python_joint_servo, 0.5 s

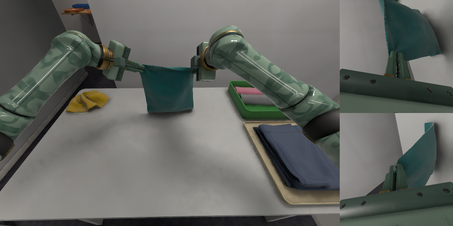R joints 85 27 -58 98 68 -96 -7, 677 -99 273, 75 17 -64, -65 0 -76, 4. L joints 77 36 -46 94 91 -70 105, 667 112 286, 57 -63 -53, -32 42 -85, 4. Torso joints 236. Base. Head 0 45. Camera 192 0 522, 71 0 -71, 0 -100 0
right.servo_j([1.483, 0.463, -1.015, 1.709, 1.186, -1.683, -0.117])
right.gripper.move(0.004)
left.servo_j([1.350, 0.627, -0.809, 1.649, 1.585, -1.228, 1.827])
left.gripper.move(0.004)
torso.move(0.236)
base.move(0.000, 0.000, 0.000)
head.move(-0.002, 0.786)

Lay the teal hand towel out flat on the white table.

right.servo_j([1.311, 0.579, -1.083, 2.040, 1.113, -1.776, 0.118])
right.gripper.move(0.000)
left.servo_j([1.081, 0.779, -0.790, 2.008, 1.375, -1.130, 1.815])
left.gripper.move(0.006)
head.move(0.000, 0.786)
